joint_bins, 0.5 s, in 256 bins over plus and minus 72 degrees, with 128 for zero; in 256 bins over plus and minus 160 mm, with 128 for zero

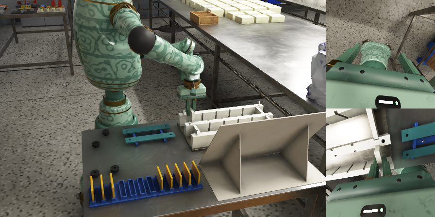R joints 44 94 -72 122 -127 71 104, 287 -447 898, 1 -1 -100, -100 0 -1, 11. L joints 28 -6 -37 87 62 -139 93, 411 13 836, 0 0 -100, 0 -100 0, 110. Torso joints 377. Base. Camera -110 -1563 1545, 21 86 -47, 97 -24 1

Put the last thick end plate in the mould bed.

123 122 124 122 124 120 133 0 128 128 128 128 128 128 128 255 128 128 128 128
